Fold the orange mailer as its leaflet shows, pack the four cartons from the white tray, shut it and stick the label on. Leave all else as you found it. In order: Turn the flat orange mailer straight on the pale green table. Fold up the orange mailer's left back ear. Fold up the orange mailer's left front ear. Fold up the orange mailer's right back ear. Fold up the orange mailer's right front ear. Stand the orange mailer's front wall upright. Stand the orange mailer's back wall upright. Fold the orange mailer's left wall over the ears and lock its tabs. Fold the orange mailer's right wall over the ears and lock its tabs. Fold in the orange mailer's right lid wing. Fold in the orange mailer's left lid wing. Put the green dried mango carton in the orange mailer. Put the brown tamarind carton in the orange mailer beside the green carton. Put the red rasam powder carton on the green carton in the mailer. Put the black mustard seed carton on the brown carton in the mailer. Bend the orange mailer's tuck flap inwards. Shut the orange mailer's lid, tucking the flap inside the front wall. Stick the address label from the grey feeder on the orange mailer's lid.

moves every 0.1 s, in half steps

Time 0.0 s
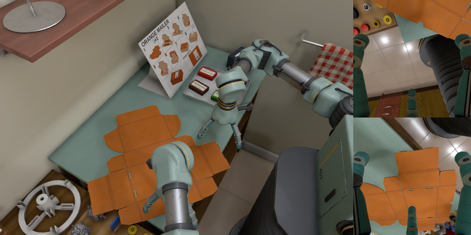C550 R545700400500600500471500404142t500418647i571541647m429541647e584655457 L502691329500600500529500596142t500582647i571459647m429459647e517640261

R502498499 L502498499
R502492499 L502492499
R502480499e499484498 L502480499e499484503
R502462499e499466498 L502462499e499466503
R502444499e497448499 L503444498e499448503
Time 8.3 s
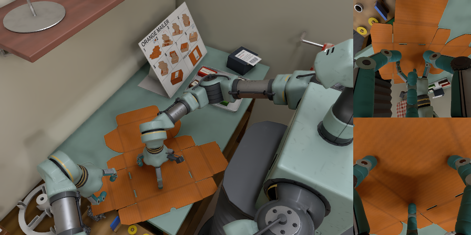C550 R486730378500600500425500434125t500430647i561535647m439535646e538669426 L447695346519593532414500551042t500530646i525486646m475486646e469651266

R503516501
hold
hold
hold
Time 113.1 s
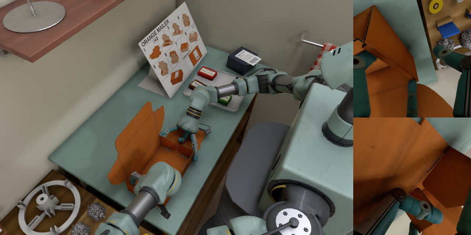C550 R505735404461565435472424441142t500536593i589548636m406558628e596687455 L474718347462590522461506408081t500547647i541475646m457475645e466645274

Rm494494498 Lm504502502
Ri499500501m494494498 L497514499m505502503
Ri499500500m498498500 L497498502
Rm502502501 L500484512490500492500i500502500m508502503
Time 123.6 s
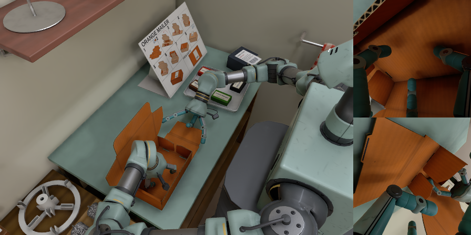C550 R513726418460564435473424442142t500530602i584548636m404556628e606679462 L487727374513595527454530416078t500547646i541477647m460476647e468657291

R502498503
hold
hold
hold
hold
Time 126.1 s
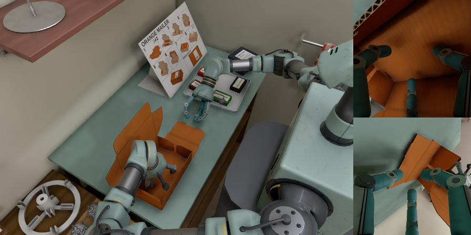C550 R522723436462562431470421446038t500473646i522513645m476514646e613673465 L487727374513596526454529416078t500547646i541477647m460476647e468657291

R499500498
R493510497
R488522496500498500500
R486528492
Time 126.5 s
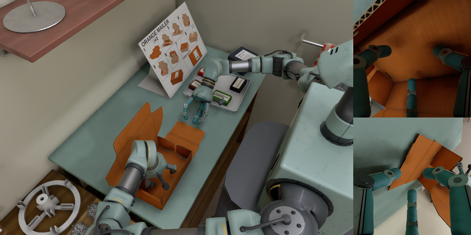C550 R521724435462562431471421446043t500471647i526515647m474515647e612674465 L487727374513596526454529416078t500547646i541477647m460476647e468657291

R488526491
R492520491
R494516490 Lt500500502
R493512488
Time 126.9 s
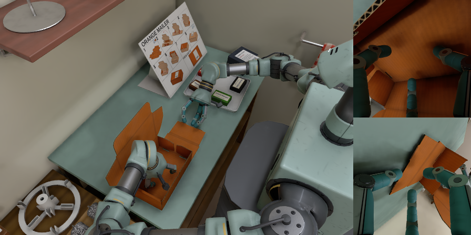C550 R520727434462562431471421446041t500473646i526515647m474515647e610676464 L487727374513596526454529416078t500547646i541477647m460476647e468657291

R492508484t500497501 L512526504
R490506480t500495501
R490502480t500493502
R492496484 Lt500499502
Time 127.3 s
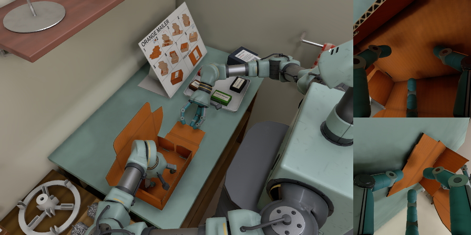C550 R519728432462562431471422445041t500474645i526515647m474515647e609676463 L487727374513596526454529416078t500547646i541477647m460476647e468657291

R494488487t500492503
R494480487t500492503
R493474485
R492466484t500496501
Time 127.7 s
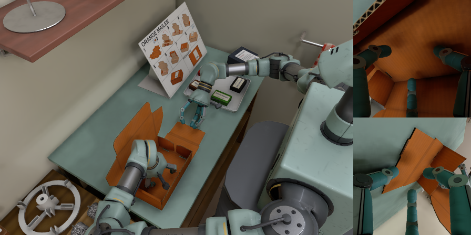C550 R518725431463562431471422445047t500464648i526515647m474515647e609676464 L487727374513596526454529416078t500548647i541477647m460476647e468657291

R491458482
R488450477t500504499
R484444470t500507499 Lt500498502
R479446459t500510499
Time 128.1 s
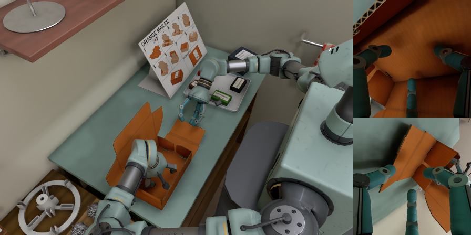C550 R517718429463563432470422445049t500461648i526515647m474515647e609673465 L488727374513596526454529416079t500548647i541477647m460476647e468657291

R473450448t500512498
R471458441t500513498
R471470441t500510498 Lt500496501
R488488472
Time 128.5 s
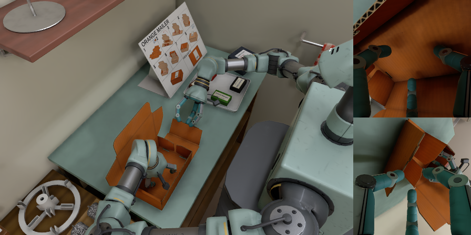C550 R513712422463563432471422445039t500477644i526515647m474515647e606672465 L487727374513596526454529416078t500547647i541477647m460476647e468657291

R506504510t500498501
R525520545t500496502 Lt500498502
R537538564t500495502
R537562569t500494502
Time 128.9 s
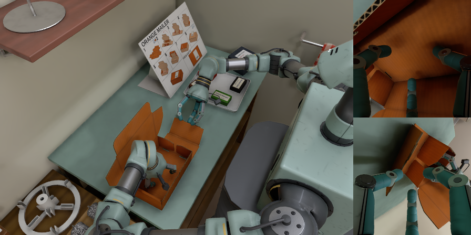C550 R516715428463562431471422445041t500473646i526515647m474515647e608672466 L487727374513596526454529416077t500546647i541477647m460476647e468657291

R534578559t500495501
R523566542
Rt500499500
Lt500499501
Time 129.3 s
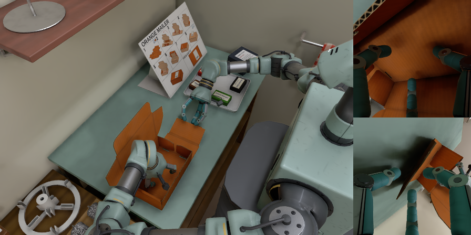C550 R520724434462562431471421446044t500470647i526515647m474515647e610674465 L487727374513596526454529416078t500547647i541477647m460476647e468657291

hold
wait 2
R494504490t500496500i504502500m496502500
R488506480t500492500i508505500m492505500 Lt500499502
R480504463
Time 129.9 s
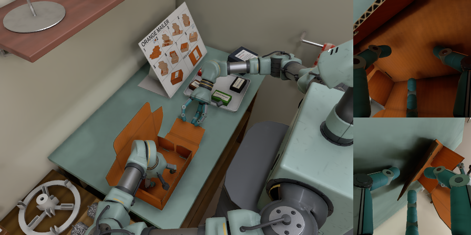C550 R520725433462562431471421446050t500466647i529516647m471516647e610675464 L487727374513596526454529416078t500547646i541477647m460476647e468657291

R474498453
R472490447t500497500i502501500
R470486443
R471480445
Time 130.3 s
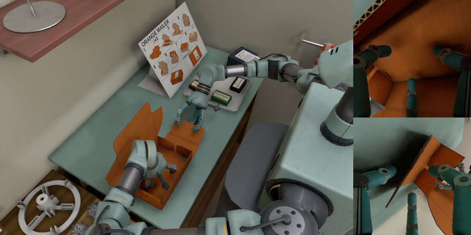C550 R516724426463562431471421446061t500462647i533519647m467519647e607677463 L487727374513596526454529416078t500547647i541477647m460476647e468657291

R473474451
R478456460498500501500
R481436465494500501500
R482420467492500502500t500501500
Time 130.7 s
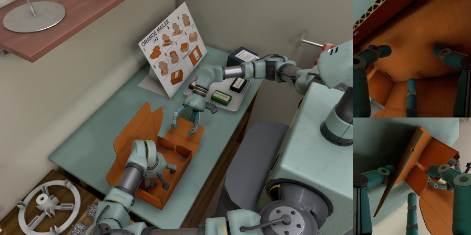C550 R512719419462561431471421446062t500460647i533519647m466519647e604676463 L487727374513596526454529416078t500547647i541477647m460476647e468657291

R480412463489500505500t500502500
R476412454490500506500
R471416445488500507500 Lt500499502
R465424435488500507500t500503499
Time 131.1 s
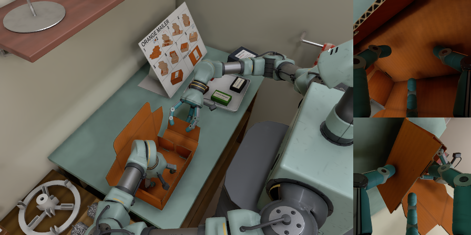C550 R508706413461557428473418450062t500460647i533519647m466519647e601675464 L487727374513596526454529416078t500547647i541477647m460476647e468657291

R460434426488500507500t500503499
R457450421490500506500t500503499
R457466421491500505500t500503500
R461486425
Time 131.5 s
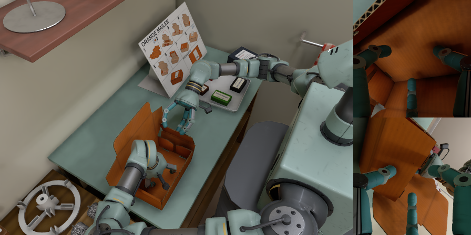C550 R502697401459552425476414455061t500462646i533519647m466519647e594676462 L487727374513596526454529416078t500547647i541477647m460476647e468657291

R468502435
R477512455
R489518478t500499500 Lt500500501
R500524500503500498500
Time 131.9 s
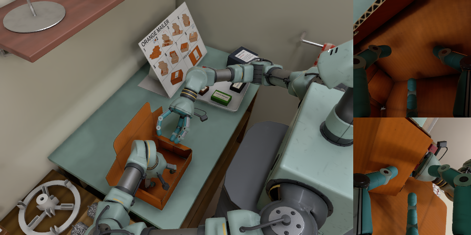C550 R498698393459550424476414456059t500465646i533519647m466519647e588679459 L487727374513596526454529416078t500547647i541477647m460476647e468657291

R509530518507500496500
R516536530510500494500t500497501
R519538535514500492500t500496501
R515544524522500486500t500495501 Lt500500502
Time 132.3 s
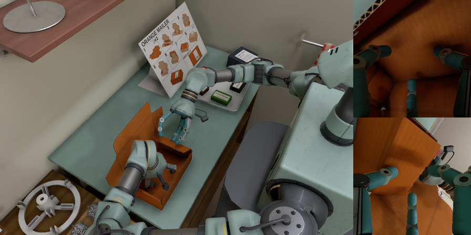C550 R500703397460555426474416452059t500465646i533519647m466519647e590678460 L487727374513596526454530416078t500547646i541477647m460476647e468657291

R505546509531500481500t500494501
R496546493539500479500
R491544482544500476500t500491502
R488540477545500475500t500485504m500499500
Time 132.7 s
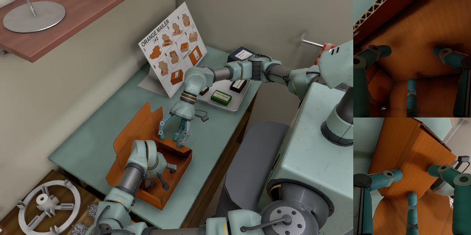C550 R500708398466570437467429438053t500475642i533519647m467520647e585674461 L487727374513596526454530416078t500548647i541477647m460476647e468657291

R487538475547500474500t500479506
R486540473547500474500t500474507 Lt500499502
R487544475547500474500t500471508
R488550477545500475500t500467508 Lt500498502
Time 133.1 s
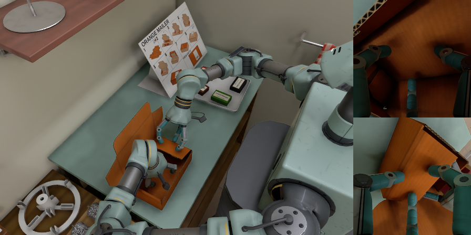C550 R499711396477587457459451423051t500477640i533519647m466519647e571665459 L488727374513596526454529416079t500548647i541477647m460476647e468657291

R489558478545500475500t500463508
R491564485545500475500t500460507 Lt500498501
R493574488545500475500t500458507
R495596491544500476500t500457507 L511528503
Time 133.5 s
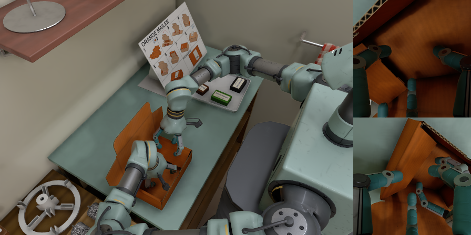C550 R498713393489597481454478414053t500475640i534519647m466519647e556657452 L487727374513595527454530417078t500547647i541477647m460476647e468657291

R499614498542500477500t500456507 L510528501
R497502507496500500500t500458508i499499500m501500500 L496502505499500498500
hold
Rt500462506 Lt500503502
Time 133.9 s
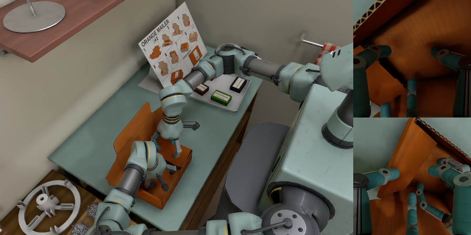C550 R497713392493599488453486413058t500466645i533519647m467519647e551654449 L487728374513596526453529417075t500542647i541477647m460476647e468657292

Lt500505501
Rt500469502 Lt500508501
Rt500471502 Lt500509500
Rt500474501 Lt500509500
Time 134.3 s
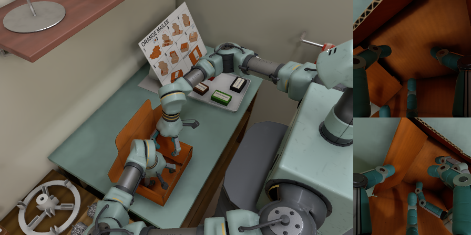C550 R496712393492599487453485413064t500456648i533518647m467519647e551654450 L487727375513596526453530417075t500543647i541477647m460476647e468657292

Rt500479500 Lt500509500
Rt500484500
Rt500486500 Lt500509500
Rt500488500
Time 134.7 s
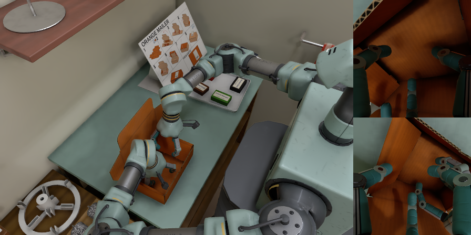C550 R496713393492599487453484413064t500455648i533518647m467519647e552654450 L487727375513595527453530417076t500545647i541477647m460476647e468657292

Rt500490500 Lt500509500
Rt500491501 Lt500510500
Rt500492501
Rt500492501 Lt500509499
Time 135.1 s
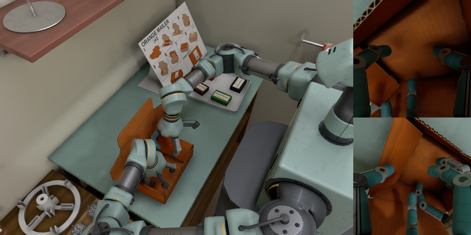C550 R497713393492599486453484413062t500458647i533518647m467519647e552654450 L487727375513595527453530417078t500547647i541477647m460476647e468657292

Rt500493501
Rt500493501
Rt500494501
Rt500494501 Lt500507500
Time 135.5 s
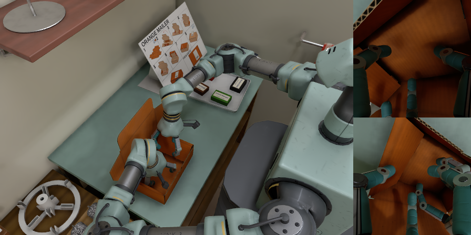C550 R497714394492599486453484413061t500461647i533518647m467519647e552655450 L487727376513595527453530417079t500548646i541477647m460476647e468657292

Rt500494501
Rt500494501
Rt500494501 Lt500506501
Rt500495501
Lt500505501
hold
R503502501500500500500t500495501
L501502495
hold
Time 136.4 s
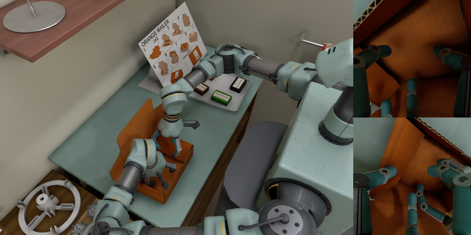C550 R497714394492599486453484413059t500463647i533518647m467519647e552655450 L487727375513596526453529417078t500547647i541477647m460476647e468657292

R503482505493500504500t500495501 L501506495
R506448513480498510500 L499512494t500505500
R511422526467496518500 L498518492
R518418538457496522500 L496524493
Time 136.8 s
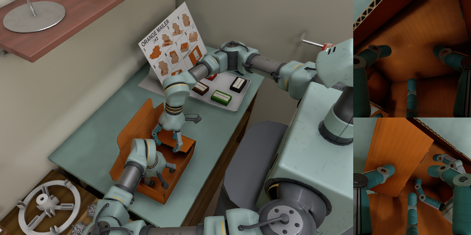C550 R498707396487596476455473415062t500458648i533518647m467519647e557655454 L487727375513596526453529416078t500547646i541477647m460476647e468657292

R526430550452496525500t500499500 L495526491
R530448561452498525500t500503499
R536468574452500525500t500504499
R542488589452500525500t500504499
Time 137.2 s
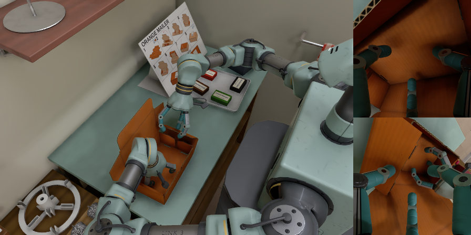C550 R502699404476585453461447424061t500461647i533518647m467519647e575659463 L487728375512596524453526416077t500546646i541477647m460476647e468657293

R546520594459500521500
R546554591472500515500
R538566573t500501500 Lt500508501
R523552545
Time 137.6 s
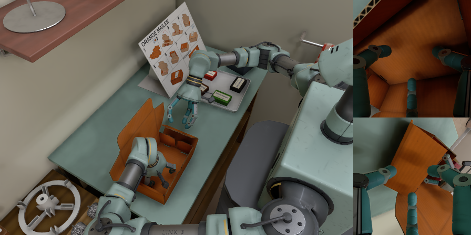C550 R509706417470574440466433434060t500462646i533518647m467519647e594665467 L487728375512597523453526416077t500545646i541477647m460476647e468657293

hold
Lt500509502
R500502500
L498522492
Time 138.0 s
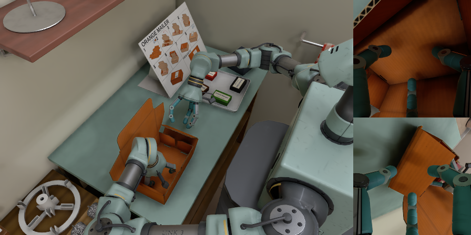C550 R510708419470574440466433434059t500463646i533518647m467519647e596667467 L487728375512597523453526415076t500545646i541477647m460476647e468657293

Lt500510501
hold
Lt500511501
R497498495
Lt500511501
hold
Lt500512501
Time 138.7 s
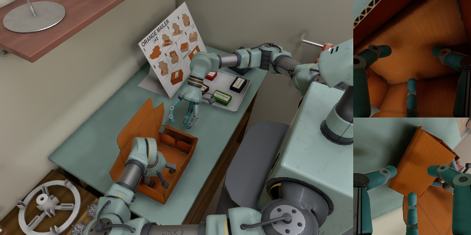C550 R510708419470574440466433434059t500463646i533518647m467519647e596667467 L487728375512596523453526416077t500545646i541477647m460476647e468657293

R498498497
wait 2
R491528482500502500500
R484552465 Lt500512501
R475550443 Lt500513501
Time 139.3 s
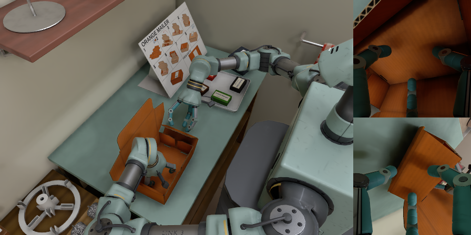C550 R508712416469574440466433434059t500463646i533518647m467519647e595668466 L487728375512596524453526416077t500546646i541477647m460476647e468657293

R467524431500502500500
R465500430m501499500
R466488432 Lt500513502
R467488438505500497500
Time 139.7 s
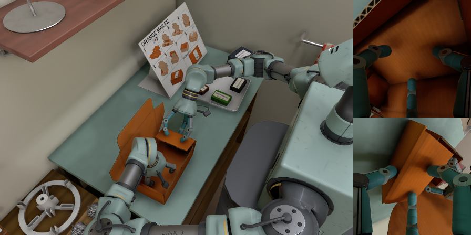C550 R503714407469574441465433434059t500463647i532518647m468519647e589672463 L487728375512596524453526416077t500546646i541477647m460476647e468657293

R471492445513500494500
R477500455523500488500
R484506465532500483500
R488506480527500486500 Lt500514501
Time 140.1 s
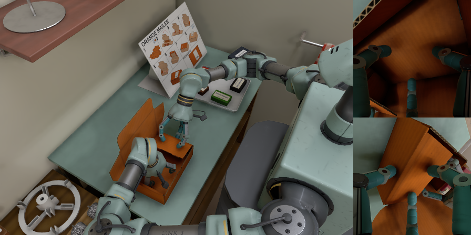C550 R500714401474582450462443427059t500461647i532518647m468518647e580671461 L487728375512596524453526416077t500545647i541477647m460476647e468657293

R492504486518500491500
Rt500502500
Rt500503500
hold
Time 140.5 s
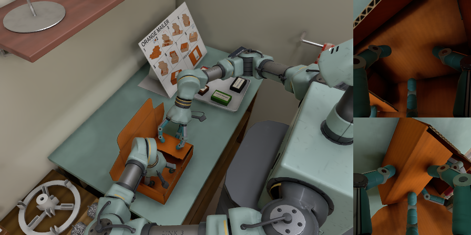C550 R500714400476586455460449424060t500461647i532518647m468518647e575668460 L487728375512596524453527416077t500546646i541477647m460476647e468657293

Rt500504500
R497502495502500499500
R495508491510498494500t500505500
R493512488523498488500t500505500
R491520485533498482500t500505500
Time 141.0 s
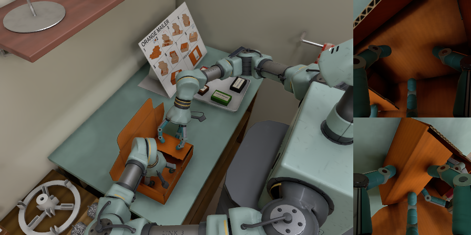C550 R500715400478588459459453422059t500462647i533518647m468518647e573667459 L487728375512596524453527416077t500546646i541477647m460476647e468657293

R490524483540498478500
R490532483544498476500
R491540482546500476500t500506499
R492556484546500476500m499500500
